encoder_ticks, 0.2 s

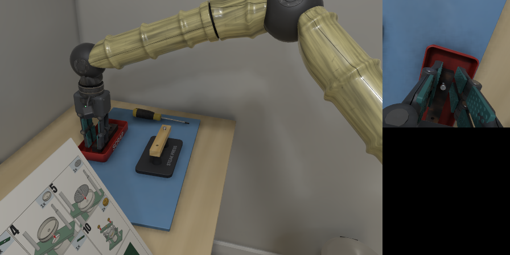R joints 126 28 32 75 -45 -67 -89, 901 -312 857, 0 1 -100, 95 32 1, 24. Torso joints 454. Base. Camera 346 209 1360, 38 -76 -53, -88 -48 7
3481,2366,2408,2899,1534,1290,1040,24,454,0,0,2048

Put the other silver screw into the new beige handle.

3481,2366,2408,2898,1535,1290,1040,0,454,0,0,2048
